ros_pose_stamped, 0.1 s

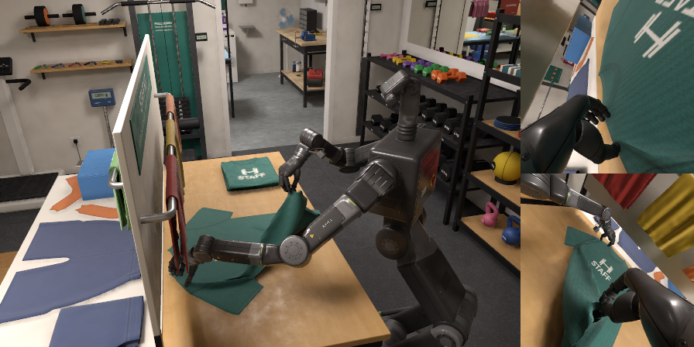R 395 115 1022, 0 0 -100, 46 89 0, 0, tips 15 38 125, 21 51 126, 8 50 126, -12 47 122, -27 49 110. L 572 577 818, 20 32 -93, -90 43 -5, 49, tips 15 -15 124, 21 -79 125, 4 -79 126, -12 -80 122, -27 -82 109. Base. Camera -391 1380 1837, 53 -72 -44, -81 -58 -3
right_pose: {position: {x: 0.3952, y: 0.1155, z: 1.0225}, orientation: {x: -0.238, y: -0.971, z: 0.000, w: 0.001}}
right_gripper: {position: 0.0000}
right_thumb: {thumb_x: 0.0153, thumb_y: 0.0381, thumb_z: 0.1250}
right_index: {index_x: 0.0213, index_y: 0.0508, index_z: 0.1258}
right_middle: {middle_x: 0.0083, middle_y: 0.0505, middle_z: 0.1258}
right_ring: {ring_x: -0.0124, ring_y: 0.0473, ring_z: 0.1220}
right_little: {little_x: -0.0271, little_y: 0.0490, little_z: 0.1096}
left_pose: {position: {x: 0.5718, y: 0.5774, z: 0.8178}, orientation: {x: -0.529, y: 0.826, z: 0.084, w: 0.174}}
left_gripper: {position: 0.0495}
left_thumb: {thumb_x: 0.0152, thumb_y: -0.0148, thumb_z: 0.1241}
left_index: {index_x: 0.0210, index_y: -0.0792, index_z: 0.1251}
left_middle: {middle_x: 0.0040, middle_y: -0.0794, middle_z: 0.1255}
left_ring: {ring_x: -0.0124, ring_y: -0.0800, ring_z: 0.1216}
left_little: {little_x: -0.0272, little_y: -0.0824, little_z: 0.1094}
base: {forward: 0.0000, left: 0.0000, turn_left: 0.000}

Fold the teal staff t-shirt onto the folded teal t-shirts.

right_pose: {position: {x: 0.3951, y: 0.1154, z: 1.0226}, orientation: {x: -0.238, y: -0.971, z: 0.000, w: 0.000}}
right_thumb: {thumb_x: 0.0218, thumb_y: 0.0830, thumb_z: 0.0976}
right_index: {index_x: 0.0185, index_y: 0.0252, index_z: 0.1126}
right_middle: {middle_x: 0.0046, middle_y: 0.0374, middle_z: 0.1185}
right_ring: {ring_x: -0.0124, ring_y: 0.0477, ring_z: 0.1220}
right_little: {little_x: -0.0275, little_y: 0.0494, little_z: 0.1095}
left_pose: {position: {x: 0.5717, y: 0.5775, z: 0.8150}, orientation: {x: -0.529, y: 0.826, z: 0.084, w: 0.174}}
left_thumb: {thumb_x: 0.0155, thumb_y: -0.0146, thumb_z: 0.1238}
left_index: {index_x: 0.0209, index_y: -0.0794, index_z: 0.1251}
left_middle: {middle_x: 0.0041, middle_y: -0.0793, middle_z: 0.1248}
left_ring: {ring_x: -0.0125, ring_y: -0.0798, ring_z: 0.1216}
left_little: {little_x: -0.0271, little_y: -0.0822, little_z: 0.1094}
base: {forward: 0.0001, left: 0.0001, turn_left: 0.000}
